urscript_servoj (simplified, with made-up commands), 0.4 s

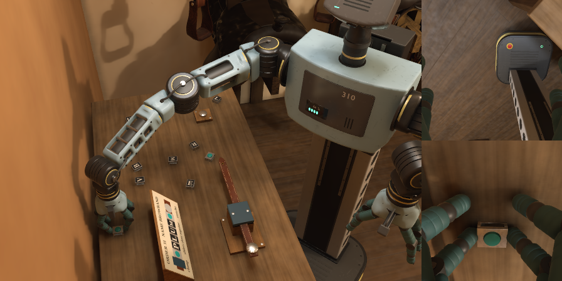R joints 85 32 -108 34 -74 74 42, 613 -380 18, 0 0 -100, -75 66 0, 35, tips 19 -26 131, 19 26 131, -19 21 134, -19 -20 134. L joints 133 64 -112 115 114 -98 139, 400 261 269, 0 0 -100, 0 -100 0, 112, tips 19 66 131, 19 -66 131, -19 -66 131, -19 66 131. Torso joints 718. Base. Camera 1036 299 1071, -56 -44 -70, -60 80 -1
right: servoj([1.4754, 0.5507, -1.8920, 0.5859, -1.2998, 1.2990, 0.7300])
right: rq_move(174)
right: set_thumb([0.019, -0.026, 0.131])
right: set_index([0.019, 0.026, 0.131])
right: set_middle([-0.019, 0.021, 0.134])
right: set_ring([-0.019, -0.020, 0.134])
left: servoj([2.3263, 1.1180, -1.9575, 2.0134, 1.9845, -1.7099, 2.4330])
left: rq_move(0)
left: set_thumb([0.019, 0.066, 0.131])
left: set_index([0.019, -0.066, 0.131])
left: set_middle([-0.019, -0.066, 0.131])
left: set_ring([-0.019, 0.066, 0.131])
set_torso([0.718])
set_base([0.000, 0.000, 0.0000])

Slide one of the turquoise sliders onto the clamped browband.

right: servoj([1.6482, 0.7136, -1.9049, 0.8874, -1.3432, 1.3900, 0.8617])
right: set_middle([-0.019, 0.010, 0.131])
right: set_ring([-0.019, -0.009, 0.131])
left: servoj([2.3274, 1.1197, -1.9572, 2.0152, 1.9847, -1.7106, 2.4335])
set_base([0.000, 0.000, 0.0004])
